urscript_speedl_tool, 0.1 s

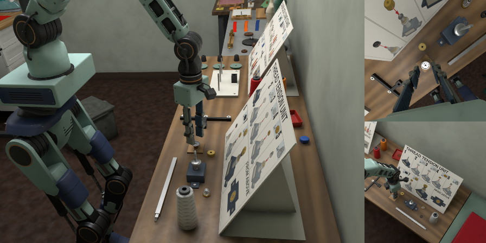R -11 597 909, -1 100 0, -60 0 -80, 38. Base. Camera 654, -4 52 86, 100 8 0

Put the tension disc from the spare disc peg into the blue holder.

speedl(in_tool([0.000, 0.000, 0.000, 0.00, 0.00, 0.00]), a=5)
rq_move(185)
set_base([0.000, 0.000, 0.00])
